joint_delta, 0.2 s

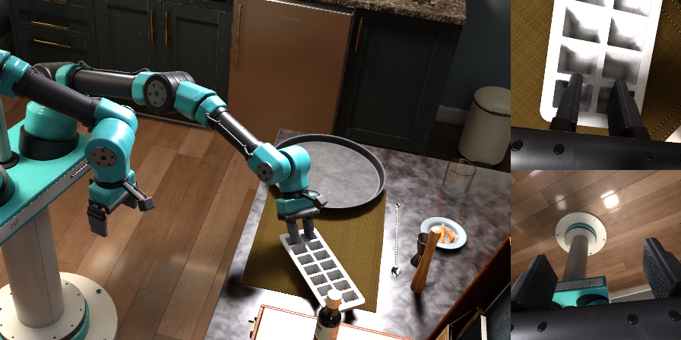R joints -11 23 94 -21 70 20, 600 -270 227, -1 0 -100, 0 -100 0, 94. L joints -12 69 38 -2 46 -31, 920 65 44, 45 -37 -82, -63 -78 0, 30. Camera 1289 -1102 1230, -31 71 -63, 89 46 7

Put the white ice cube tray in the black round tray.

L500502495500502500470
